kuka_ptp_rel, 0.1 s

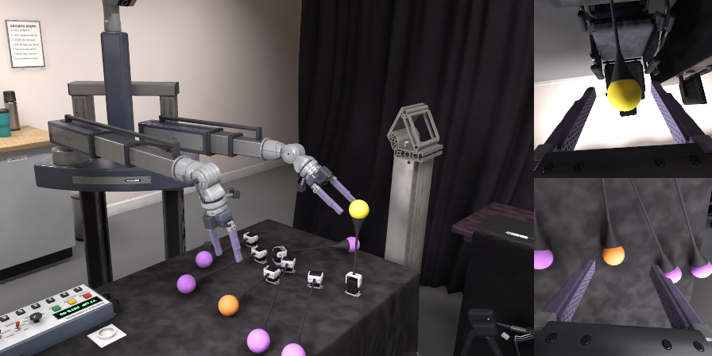R joints -45 177 209 10 -81 92, 607 438 193, -1 23 -97, 75 64 14, 80. L joints 57 67 94 8 -35 -14, 475 798 290, 51 65 -57, -76 65 6, 80. Torso joints 656. Camera 1839 473 793, -96 6 -29, 5 100 1

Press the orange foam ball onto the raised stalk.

L: PTP_REL {A1 -0.05, A2 4.6, A3 4.5, A4 -0.09, A5 -0.30, A6 0.17}
